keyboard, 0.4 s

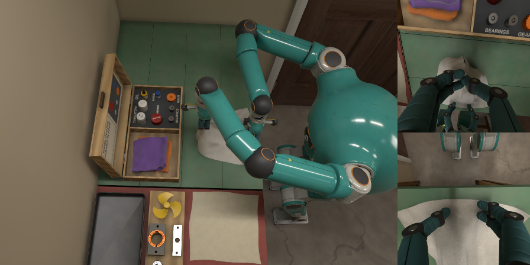R 265 1349 646, -1 100 -2, 2 -2 -100, 49, tips 0 -34 145, 12 33 147, -12 32 146. L 66 1238 643, 0 100 -2, -2 2 100, 0, tips 0 4 142, 12 -6 144, -12 -6 144. Base. Camera 2126, 4 90 44, 100 -4 0

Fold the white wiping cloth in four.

R> f1 x24 thumb 0 17 -5 index 0 -13 -3 middle 0 -12 -3
